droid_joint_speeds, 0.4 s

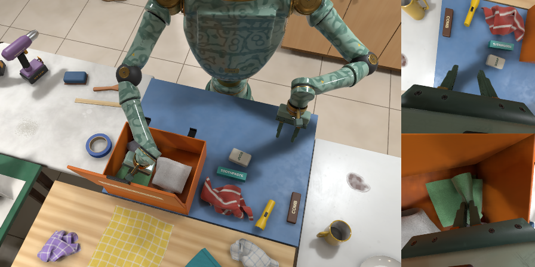R joints 64 31 -80 54 79 -100 73, 549 -386 65, -1 -45 -89, -20 -87 44, 8. L joints 50 52 -58 124 82 -102 76, 437 203 199, 36 -12 -93, -31 -95 0, 46. Torso joints 410. Base. Camera 1069 -60 1368, -47 -4 -88, -5 100 -2

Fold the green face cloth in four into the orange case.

[-0.02, -0.23, -0.07, -0.29, -0.12, 0.03, -0.02, 0.95, 0.00, 0.00, 0.00, 0.00, 0.00, 0.00, 0.00, 0.58, 0.000, 0.000, 0.000, 0.000]
